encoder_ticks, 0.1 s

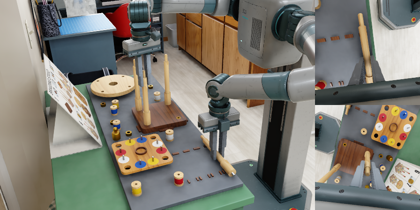R joints 97 2 -86 75 -84 96 -29, 629 91 225, 0 0 -100, 98 21 0, 19. L joints 95 67 -113 126 -100 74 -30, 460 363 31, 0 0 -100, -100 -1 0, 19. Torso joints 734. Base. Camera 917 1203 749, -25 -84 -48, -95 31 -5
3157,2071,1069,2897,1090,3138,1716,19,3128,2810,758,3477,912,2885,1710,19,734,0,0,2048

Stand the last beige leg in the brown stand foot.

3165,2074,1056,2903,1099,3125,2156,0,3127,2809,757,3477,911,2884,1712,0,734,0,0,2048
